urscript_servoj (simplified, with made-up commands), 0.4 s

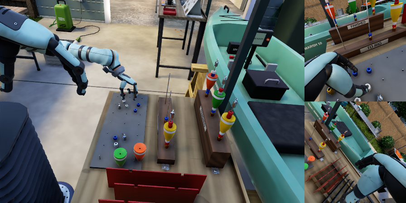R joints 146 91 -99 123 -108 96 -149, 407 -228 447, 0 0 -100, 100 0 0, 81, tips 13 -10 103, 18 89 104, 3 90 105. L joints 31 52 -26 92 85 -55 39, 548 240 49, -6 -50 -87, -99 12 0, 23, tips 13 -15 104, 13 -64 105, 6 -36 62. Torso joints 240. Base. Camera 515 -477 616, 15 76 -63, 99 -14 7
right: servoj([2.5489, 1.5919, -1.7198, 2.1438, -1.8826, 1.6824, -2.6025])
right: rq_move(0)
right: set_thumb([0.013, -0.010, 0.103])
right: set_index([0.018, 0.089, 0.104])
right: set_middle([0.003, 0.090, 0.105])
left: servoj([0.5485, 0.9075, -0.4535, 1.6018, 1.4824, -0.9669, 0.6865])
left: rq_move(181)
left: set_thumb([0.013, -0.015, 0.104])
left: set_index([0.013, -0.064, 0.105])
left: set_middle([0.006, -0.036, 0.062])
set_torso([0.240])
set_base([0.000, 0.000, 0.0000])

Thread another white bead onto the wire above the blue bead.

left: servoj([0.5138, 0.9262, -0.4390, 1.5863, 1.5707, -0.9593, 0.5569])
left: set_thumb([0.013, -0.014, 0.104])
left: set_middle([0.006, -0.037, 0.062])
set_base([0.000, 0.000, -0.0001])
